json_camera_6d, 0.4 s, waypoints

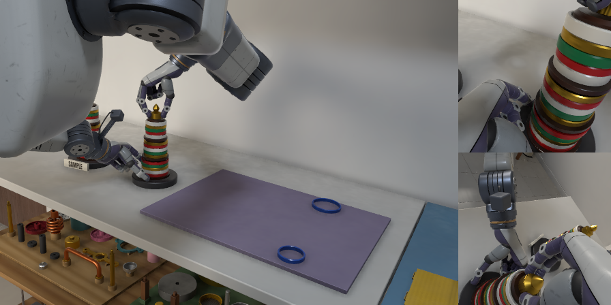R -191 -105 1127, -6 94 32, -100 -6 -3, 20, tips 15 28 124, 23 63 124, 7 63 125, -9 40 59, -21 40 54. L -231 52 1174, 65 68 34, 13 34 -93, 53, tips 22 -1 125, 19 -94 126, 6 -44 73, -10 -40 65, -21 -40 59. Base. Camera 468, 7 -94 -32
{"right": {"position": [-0.191, -0.105, 1.127], "rotation": [0.009, 0.323, -0.946, -0.998, -0.058, -0.029], "gripper": 0.020, "thumb": [0.015, 0.028, 0.124], "index": [0.023, 0.063, 0.124], "middle": [0.007, 0.063, 0.125], "ring": [-0.009, 0.040, 0.059], "little": [-0.021, 0.040, 0.054]}, "left": {"position": [-0.231, 0.052, 1.174], "rotation": [0.748, -0.650, -0.136, 0.130, 0.345, -0.930], "gripper": 0.053, "thumb": [0.022, -0.001, 0.125], "index": [0.019, -0.094, 0.126], "middle": [0.006, -0.044, 0.073], "ring": [-0.010, -0.040, 0.065], "little": [-0.021, -0.040, 0.059]}, "base": [0.000, 0.000, 0.000]}

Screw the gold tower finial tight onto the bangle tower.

{"right": {"position": [-0.192, -0.103, 1.129], "rotation": [-0.738, 0.162, -0.655, -0.671, -0.281, 0.686], "gripper": 0.005, "thumb": [0.016, 0.043, 0.120], "index": [0.023, 0.060, 0.123], "middle": [0.006, 0.056, 0.122], "ring": [-0.010, 0.042, 0.056], "little": [-0.021, 0.041, 0.052]}, "left": {"position": [-0.234, 0.065, 1.178], "rotation": [0.758, -0.641, -0.117, 0.135, 0.329, -0.935], "gripper": 0.052, "thumb": [0.015, -0.001, 0.125], "index": [0.015, -0.094, 0.126], "middle": [0.006, -0.044, 0.072], "ring": [-0.010, -0.040, 0.065], "little": [-0.021, -0.040, 0.059]}, "base": [0.000, 0.000, 0.000]}
